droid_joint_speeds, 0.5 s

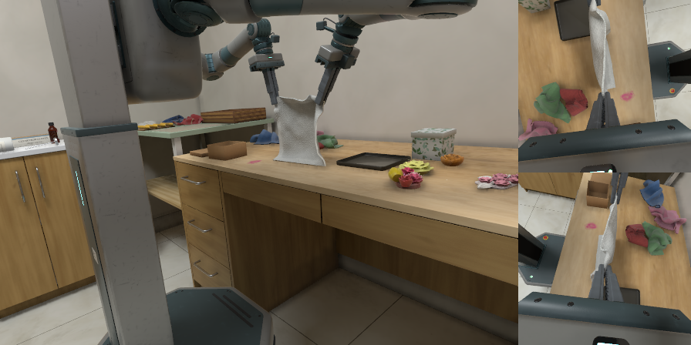R joints 72 61 -71 126 97 -67 -29, 493 -180 942, 5 53 -84, 100 -1 6, 5. L joints 79 28 -73 121 84 -95 1, 499 40 950, 6 -17 -98, -100 0 -6, 3. Torso joints 667. Base. Camera -282 -832 962, 60 77 -23, 77 -63 -9

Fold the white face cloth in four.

[-0.06, -0.22, -0.04, -0.49, 0.11, -0.10, -0.32, 0.96, -0.10, -0.05, -0.04, -0.47, 0.02, 0.07, -0.42, 0.97, 0.000, 0.000, 0.000, 0.000]
